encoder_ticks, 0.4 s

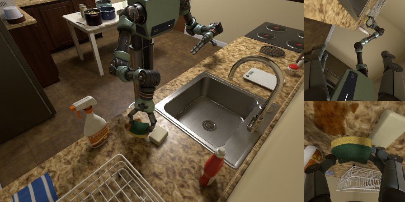R joints 31 41 82 16 -103 -41, 548 -585 983, 14 -38 -91, 89 46 -5, 66, tips 0 -45 146, 12 39 147, -12 39 147. L joints -6 40 129 -71 73 -30, 356 105 1072, 1 -97 -26, 50 -22 84, 126, tips 0 75 145, 12 -74 147, -12 -74 147. Torso joints 729. Camera 928 -874 1608, -52 49 -69, 69 72 -1
2400,2515,2985,2234,878,1584,66,0,-45,146,12,39,147,-12,39,147,1977,2499,3511,1236,2878,1709,126,0,75,145,12,-74,147,-12,-74,147,729

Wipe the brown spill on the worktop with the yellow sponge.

2252,2565,3067,2292,927,1714,51,0,-38,145,12,34,147,-12,35,147,1977,2497,3510,1234,2879,1710,126,0,75,146,12,-74,147,-12,-74,147,729
